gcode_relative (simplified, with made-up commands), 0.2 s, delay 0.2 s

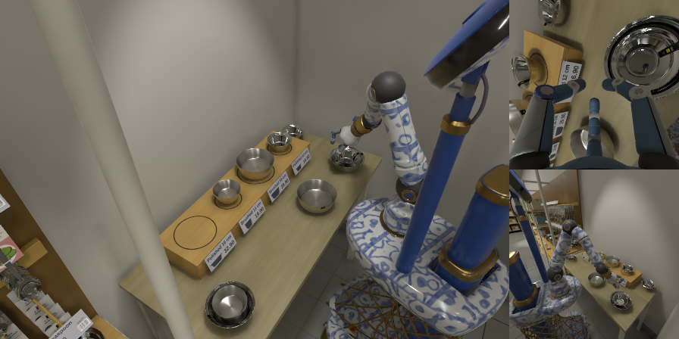R 505 -113 141, 57 7 -82, -81 -11 -58, 30, tips 0 -23 147, 19 11 147, -20 12 146. Camera -367 872 1107, 65 -41 -65, -57 -82 -5

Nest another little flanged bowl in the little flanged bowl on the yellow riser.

G91 G1 X-29.1 Y-29.5 Z-9.4 A-0.2 B0.1 C-1.3 S29.7
